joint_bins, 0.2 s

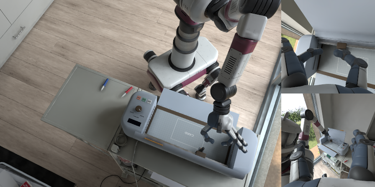R joints 146 72 91 130 -24 -31 78, 289 -79 1497, 20 98 -7, 98 -20 -3, 126, tips 0 -75 145, 23 74 147, 0 74 147, -23 74 147. L joints 164 23 -40 121 48 17 28, 402 646 1103, 35 58 -74, 64 -72 -26, 26, tips 0 23 129, 23 -101 131, 0 -21 131, -23 -101 131. Torso joints 261. Camera 762 695 2092, -20 -37 -91, -85 53 -3

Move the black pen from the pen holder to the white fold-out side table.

129 128 128 127 128 127 129 255 128 128 128 128 128 128 128 128 128 128 128 128 131 141 147 139 131 170 132 52 128 128 128 128 128 128 128 128 128 128 128 128 127
